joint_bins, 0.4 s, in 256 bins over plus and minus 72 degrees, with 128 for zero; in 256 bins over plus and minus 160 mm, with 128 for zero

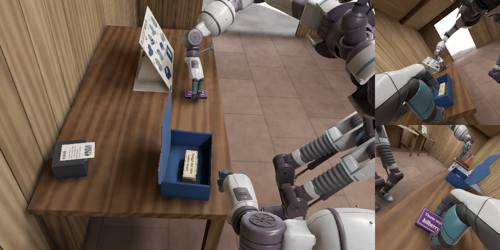R joints 119 67 -114 106 124 -49 -76, 595 -283 801, 0 3 -100, -7 100 3, 53, tips 21 21 153, 30 93 154, 6 94 154. L joints 94 92 -73 100 149 -71 -86, 543 467 993, 3 -37 -93, -16 91 -37, 54, tips 21 -21 154, 30 -95 155, 6 -95 155. Torso joints 412. Base. Camera 714 922 1673, -6 -74 -67, -100 2 7

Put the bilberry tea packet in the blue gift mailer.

130 129 130 130 127 126 130 77 129 139 124 127 120 126 128 123 127 128 128 128 128 128 128 128 116 128 128 128 128 128 128 128 128 128 128 128 128 128
